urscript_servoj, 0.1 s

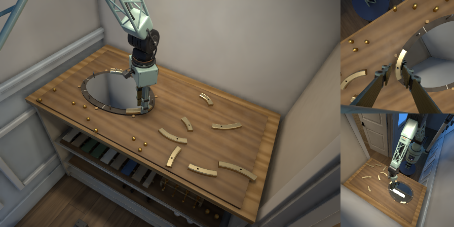R joints 5 44 105 0 31 -147, 794 -61 66, 0 0 -100, 62 79 0, 40. Torso joints 142. Base. Camera 168 -455 817, 63 25 -73, 47 -88 10
servoj([0.0816, 0.7705, 1.8312, 0.0051, 0.5370, -2.5608])
rq_move(197)
set_torso([0.142])
set_base([0.000, 0.000, 0.0000])

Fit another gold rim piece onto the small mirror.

servoj([0.1259, 0.7353, 1.8514, 0.0033, 0.5522, -2.5348])
rq_move(194)
set_base([0.000, 0.000, -0.0001])
